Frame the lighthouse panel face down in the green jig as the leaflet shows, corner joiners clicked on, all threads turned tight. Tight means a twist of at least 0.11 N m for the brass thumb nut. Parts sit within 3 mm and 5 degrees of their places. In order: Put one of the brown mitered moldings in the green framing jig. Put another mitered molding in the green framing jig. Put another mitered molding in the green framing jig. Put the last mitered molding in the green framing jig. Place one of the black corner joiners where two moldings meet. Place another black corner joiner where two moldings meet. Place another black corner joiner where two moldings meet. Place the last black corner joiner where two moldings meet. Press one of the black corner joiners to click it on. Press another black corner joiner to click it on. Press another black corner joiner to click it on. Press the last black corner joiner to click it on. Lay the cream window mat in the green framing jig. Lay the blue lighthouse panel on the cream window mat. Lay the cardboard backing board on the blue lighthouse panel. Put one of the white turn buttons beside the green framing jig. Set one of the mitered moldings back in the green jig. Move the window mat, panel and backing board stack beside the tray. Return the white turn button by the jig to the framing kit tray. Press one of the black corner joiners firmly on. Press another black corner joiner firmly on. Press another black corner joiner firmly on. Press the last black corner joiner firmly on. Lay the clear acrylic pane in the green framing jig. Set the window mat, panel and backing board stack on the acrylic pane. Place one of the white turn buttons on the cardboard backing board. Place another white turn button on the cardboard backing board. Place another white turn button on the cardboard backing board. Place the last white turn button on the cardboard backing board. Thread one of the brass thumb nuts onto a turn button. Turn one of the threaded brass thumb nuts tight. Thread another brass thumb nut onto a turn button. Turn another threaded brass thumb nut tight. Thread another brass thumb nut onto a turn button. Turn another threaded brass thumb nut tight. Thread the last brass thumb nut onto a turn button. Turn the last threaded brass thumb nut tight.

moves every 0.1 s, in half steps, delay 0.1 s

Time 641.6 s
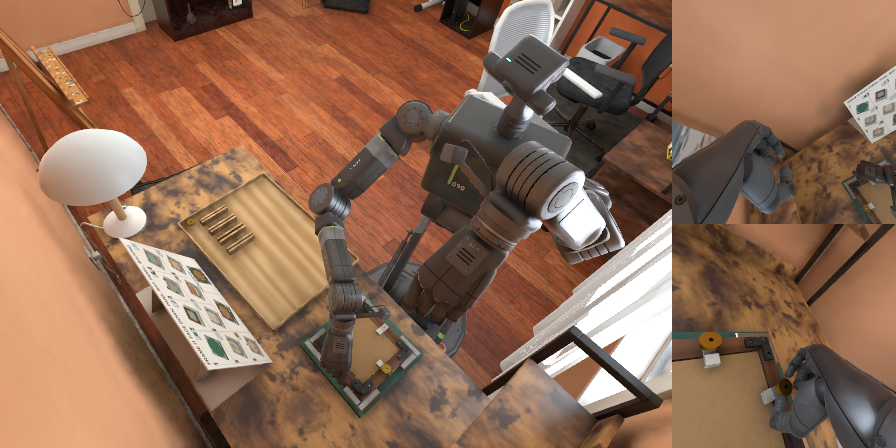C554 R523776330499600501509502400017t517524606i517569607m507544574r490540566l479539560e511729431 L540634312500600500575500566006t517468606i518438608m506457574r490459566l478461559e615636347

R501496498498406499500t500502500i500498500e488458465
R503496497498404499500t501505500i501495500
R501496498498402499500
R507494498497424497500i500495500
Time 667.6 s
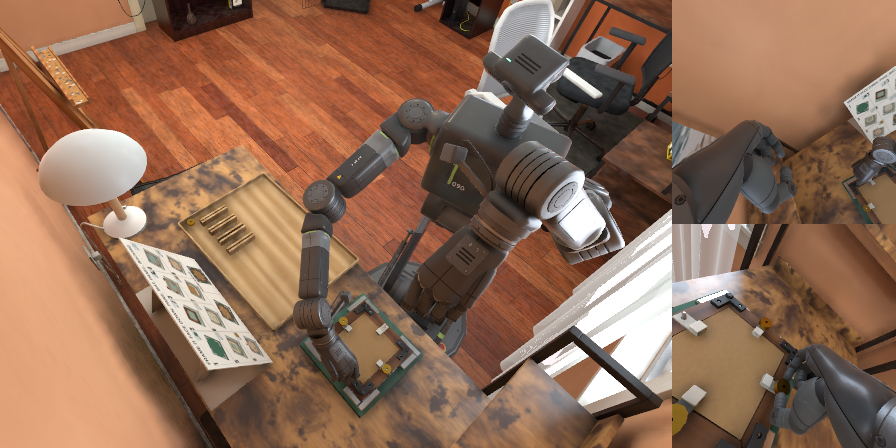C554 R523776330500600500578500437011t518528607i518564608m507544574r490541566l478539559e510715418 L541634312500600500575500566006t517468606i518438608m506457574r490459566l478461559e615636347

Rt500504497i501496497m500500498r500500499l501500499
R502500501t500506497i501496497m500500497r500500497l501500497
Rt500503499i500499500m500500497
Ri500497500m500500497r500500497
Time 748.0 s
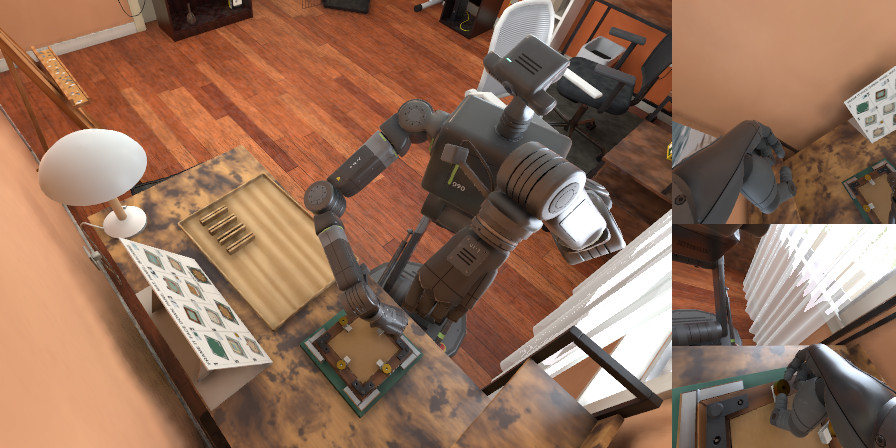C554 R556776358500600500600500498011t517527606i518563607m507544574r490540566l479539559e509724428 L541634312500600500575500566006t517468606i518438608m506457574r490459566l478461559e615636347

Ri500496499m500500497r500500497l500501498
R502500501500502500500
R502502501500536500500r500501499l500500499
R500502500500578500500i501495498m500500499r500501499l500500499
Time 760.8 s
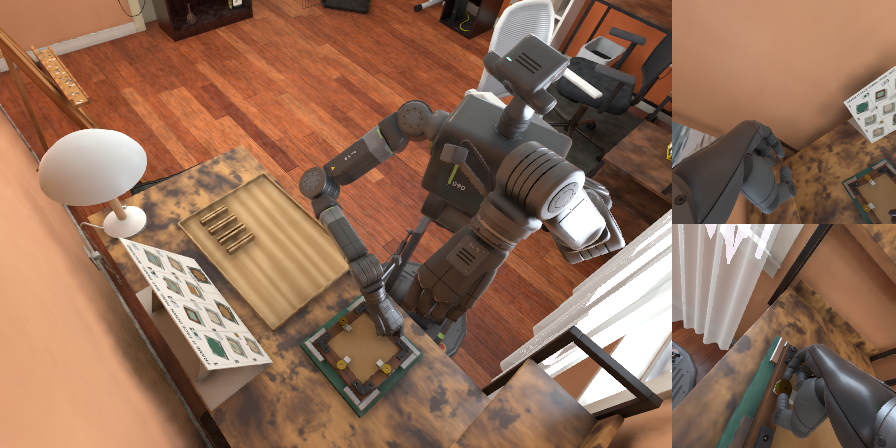C554 R555777359500600500561500421010t514529607i518564608m507545563r490543556l478542551e505729445 L541634312500600500575500566006t517468606i518438608m506457574r490459566l478461559e615636347

hold
hold
R500500500500520500500t508518491
R499500502500534500500
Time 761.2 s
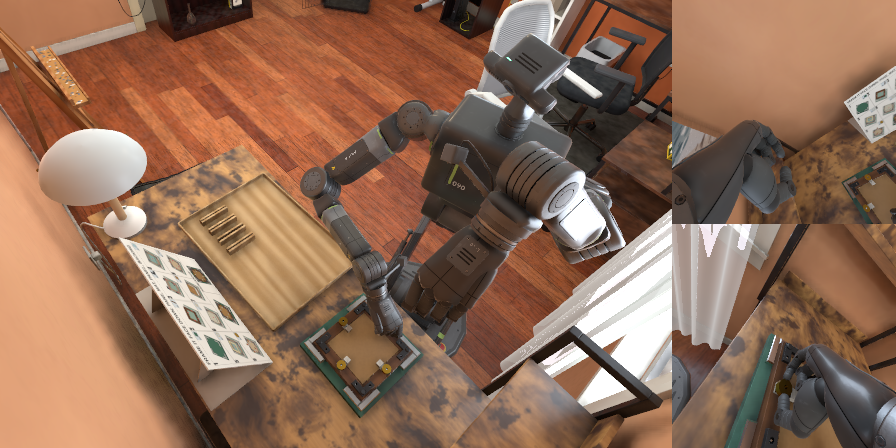C554 R555777359500600500554500416010t513529607i518563608m507545563r490543556l478542551e506731447 L541634312500600500575500566006t517468606i518438608m506457574r490459566l478461559e615636347

R502500501500528500500
hold
hold
hold
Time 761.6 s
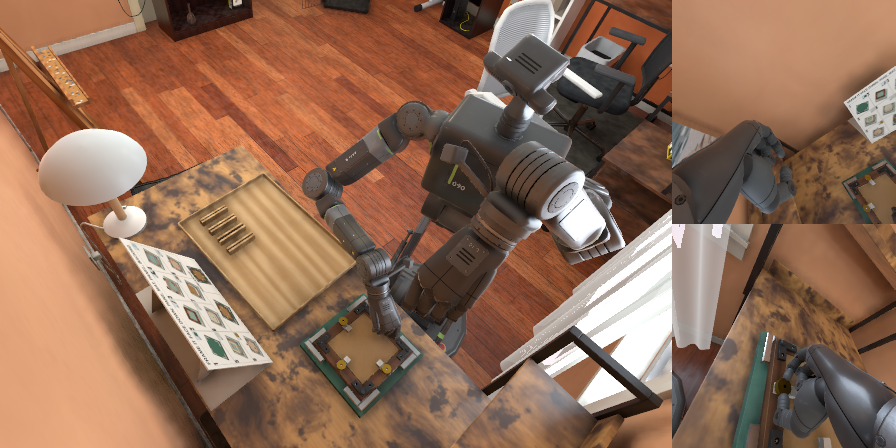C554 R555777358500600500541500409010t514529607i518563608m507545563r490543556l478542551e507733449 L540634312500600500575500566006t517468606i518438608m506457574r490459566l478461559e615636347

Rt504509496i501490495
Rt499500500i500499500
Rt500499500i500501500
Rt500498500i500502500
R502498501500502500500t501497501i500502500
Rt500497501i500502500
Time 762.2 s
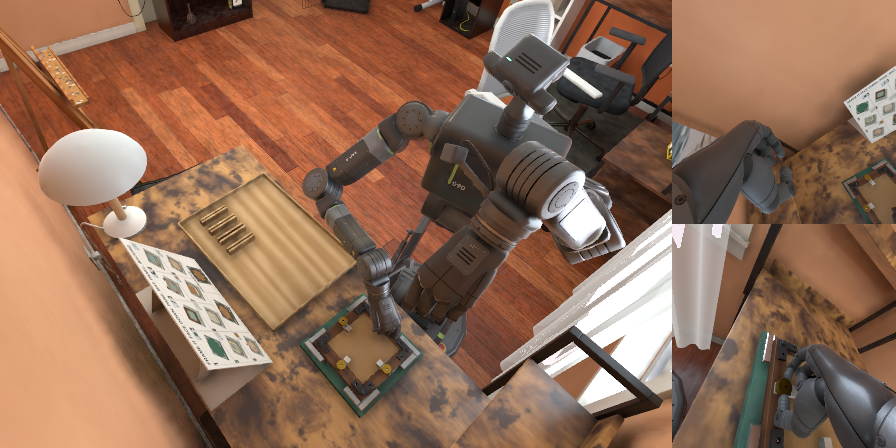C554 R555777359500600500540500409012t513528607i518565608m507545563r490543556l478542551e507733449 L541634312500600500575500566006t517468606i518438608m506457574r490459566l478461559e615636347

Rt501495500i499505500m500499504r500498504l500499503
Rt502498499i499504499m500499506r500499504
Rt503499499m500500506r500498507l501498506
Rm500500506l500499503
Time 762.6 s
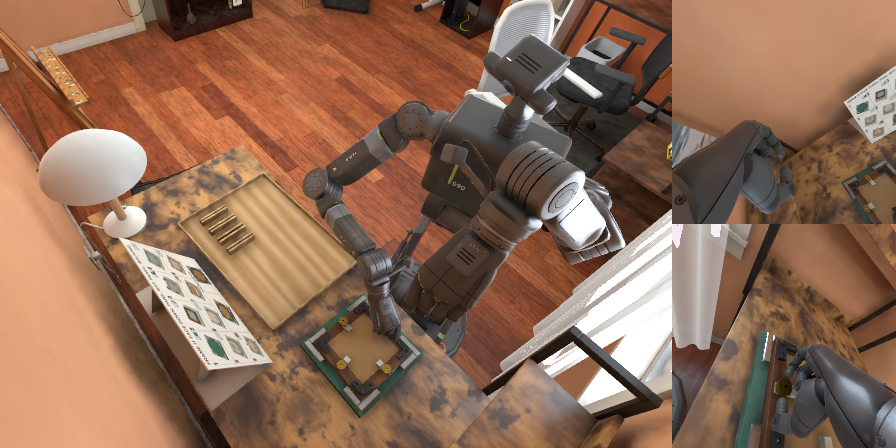C554 R555777359500600500540500408018t515523607i517570608m507544568r490542559l478540553e507733449 L541634312500600500575500566006t517468606i518438608m506457574r490459566l478461559e615636347

Rm500500505r500500503l500500502
Rr500500502l500500502
Rm500500502r500500502
Rt501500500
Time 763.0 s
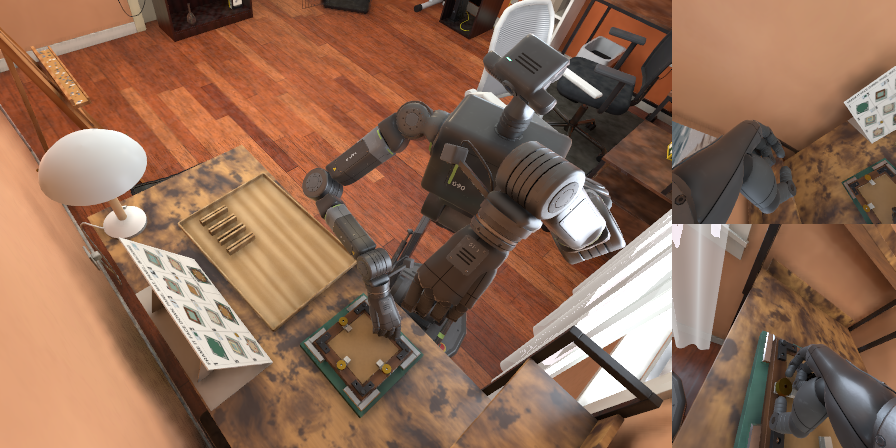C554 R555777359500600500540500408019t516523607i517570608m507544574r490541565l478539558e507733449 L541634312500600500575500566006t517468606i518438608m506457574r490459566l478461559e615636347

Rr500500501l501500502
R503494500
R502472501
R497446503500502500500t500497500i500503500
R481440510500512500500t499492501i499508500
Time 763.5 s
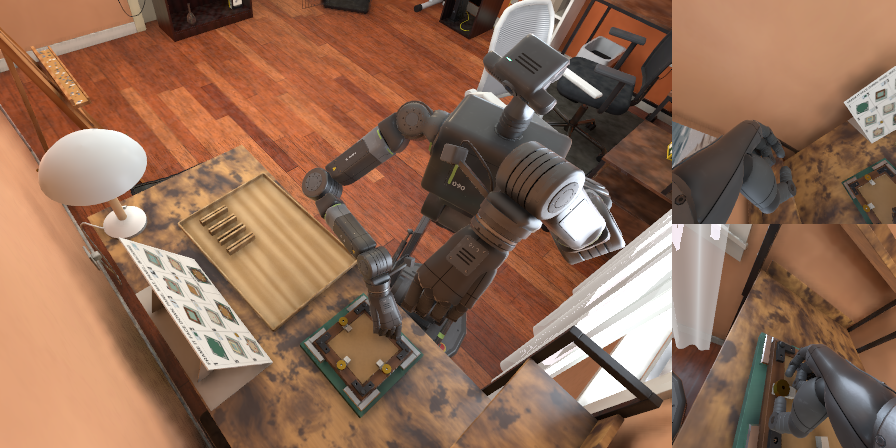C554 R555772359500600500539500408020t517523607i517571608m507544574r490541566l479539560e506732448 L541634312500600500575500566006t517468606i518438608m506457574r490459566l478461559e615636347

R463450521502524501500t499492502i499508502
R445464529502534501500i499505501
R439476534500538500500
R436482534500540500500
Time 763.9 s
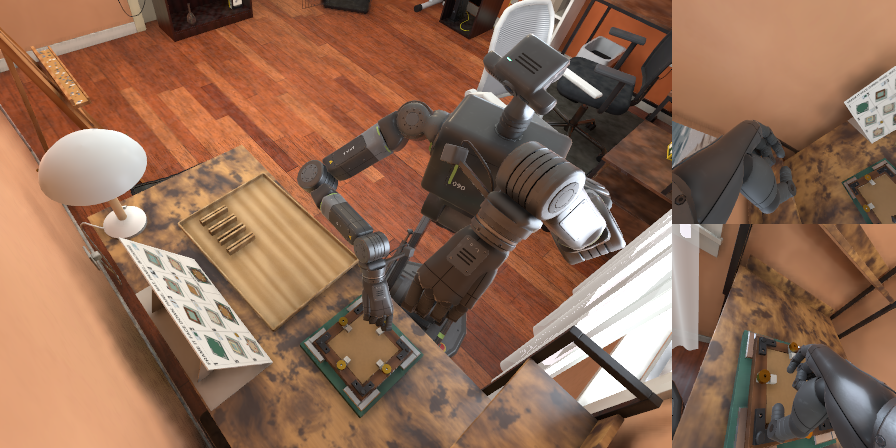C554 R545765364500600500520500402031t516515608i516579609m507544574r490541566l479539560e503729455 L541634312500600500575500566006t517468606i518438608m506457574r490459566l478461559e615636347

R436480534500542500500
R436480534500542500500
R436480534500542500500e483480544
R436482534502540501500
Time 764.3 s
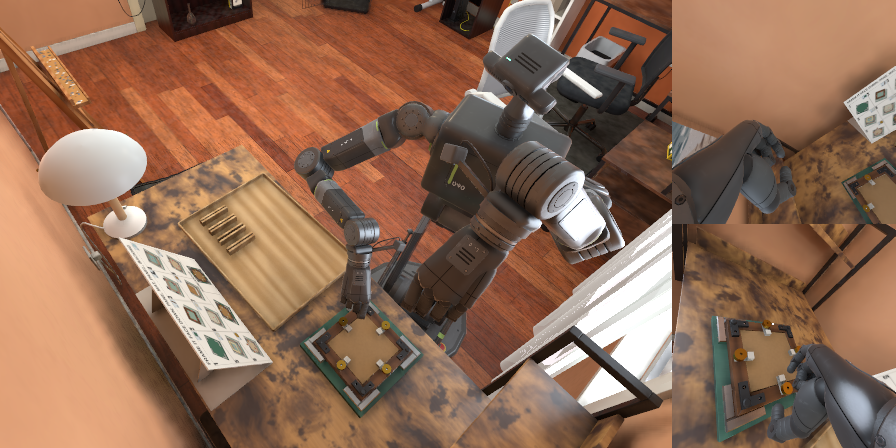C554 R533762370501600500494500400032t516515609i516579609m507544574r490541566l479539560e501727463 L540634312500600500575500566006t517468606i518438608m506457574r490459566l478461559e615636347

R434480533502540501500
R436480534502540501500
R437482533502542501500
R437480533500542500500
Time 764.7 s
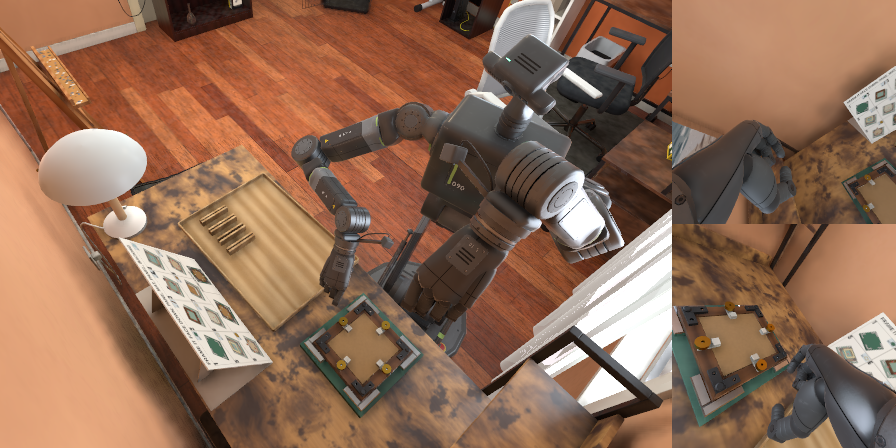C554 R518758377500600500463500407032t516515609i516579609m507544574r490541566l479539560e498723472 L540634312500600500575500566006t517468606i518438608m506457574r490459566l478461559e615636348

R437480533500540500500
R444482531500536500500
R454486526502530501500
R471490515500518503500
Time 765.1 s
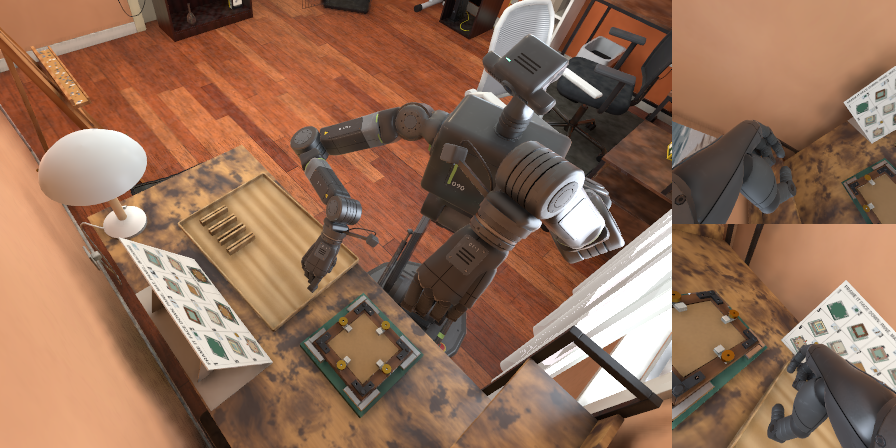C554 R507755383501600500442500418032t516515609i516579609m507544574r490541566l479539560e497720477 L540634312500600500575500566006t517468606i518438608m506457574r490459566l478461559e615636348

R489494506
R502496501500502500500
hold
hold
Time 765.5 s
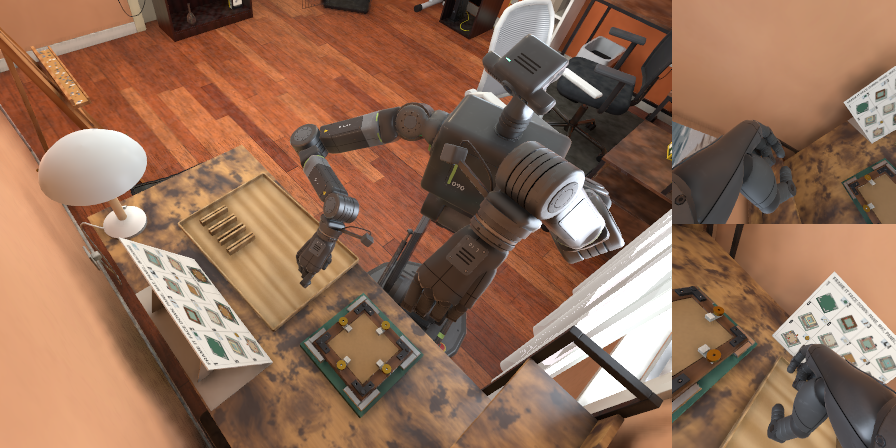C554 R504754384500600500438500422032t516515609i516579609m507544574r490541566l479539560e496719478 L540634312500600500575500566006t517468606i518438608m506457574r490459566l478461559e615636347

hold
hold
hold
hold
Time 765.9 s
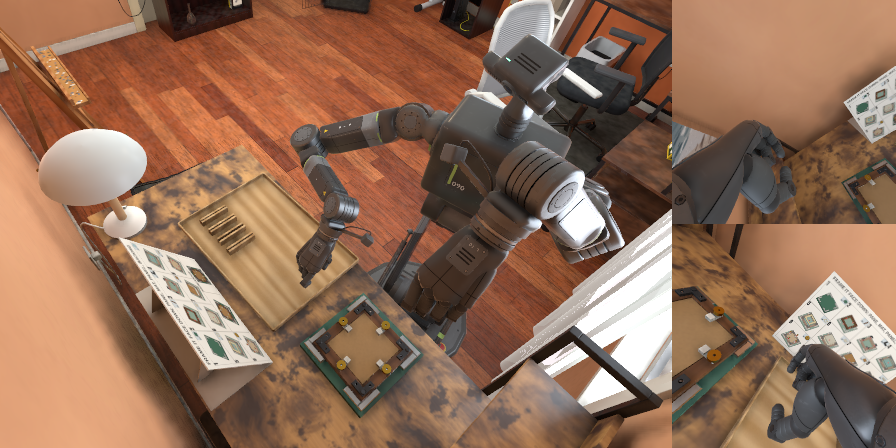C554 R504754384500600500438500422032t516515609i516579609m507544574r490541566l479539560e496719478 L540634312500600500575500566006t517468606i518438608m506457574r490459566l478461559e615636347

hold
hold
hold
hold
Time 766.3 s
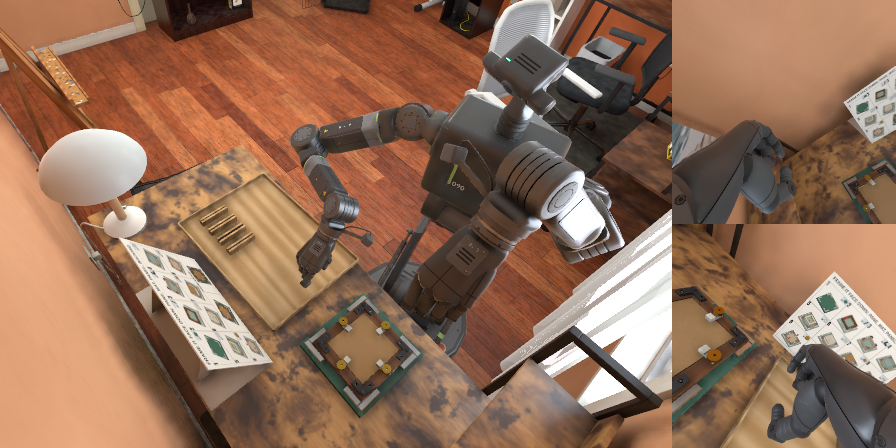C554 R504754384500600500438500422032t516515609i516579609m507544574r490541566l479539560e496719478 L540634312500600500575500566006t517468606i518438608m506457574r490459566l478461559e615636347

done
